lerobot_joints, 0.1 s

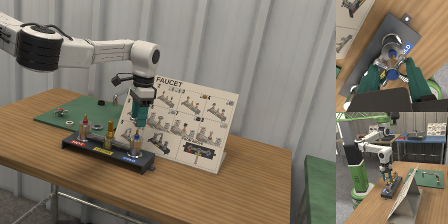R joints 126 84 -95 102 83 -86 37, 401 -545 168, 0 0 -100, -87 -49 0, 44. Torso joints 509. Base. Camera -639 -658 606, 94 2 -35, 7 -99 14
{"j1.pos": 126.4, "j2.pos": 84.0, "j3.pos": -95.1, "j4.pos": 102.1, "j5.pos": 83.1, "j6.pos": -86.3, "j7.pos": 36.9, "grip.pos": 46, "t1.pos": 508.7, "forward.pos": 0.0, "left.pos": 0.0, "turn_left.pos": 0.0}

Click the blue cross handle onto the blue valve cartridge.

{"j1.pos": 126.4, "j2.pos": 83.7, "j3.pos": -95.6, "j4.pos": 101.7, "j5.pos": 82.7, "j6.pos": -85.7, "j7.pos": 36.4, "grip.pos": 36, "t1.pos": 508.1, "forward.pos": 0.3, "left.pos": 0.2, "turn_left.pos": 0.0}
